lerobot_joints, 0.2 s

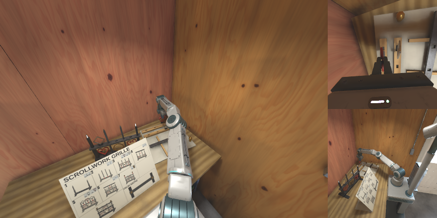R joints 44 75 55 37 -60 72 -95, 716 -384 148, 15 -16 -98, -98 12 -17, 7. Torso joints 597. Base. Camera -4 99 790, 69 -48 -53, -57 -82 0
{"j1.pos": 43.7, "j2.pos": 74.9, "j3.pos": 54.9, "j4.pos": 36.6, "j5.pos": -59.6, "j6.pos": 72.4, "j7.pos": -95.3, "grip.pos": 6, "t1.pos": 597.1, "forward.pos": 0.0, "left.pos": 0.0, "turn_left.pos": 0.0}

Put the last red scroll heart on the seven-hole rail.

{"j1.pos": 42.5, "j2.pos": 71.3, "j3.pos": 58.1, "j4.pos": 38.7, "j5.pos": -60.8, "j6.pos": 77.1, "j7.pos": -91.5, "grip.pos": 0, "t1.pos": 597.3, "forward.pos": 0.2, "left.pos": 0.0, "turn_left.pos": 0.0}
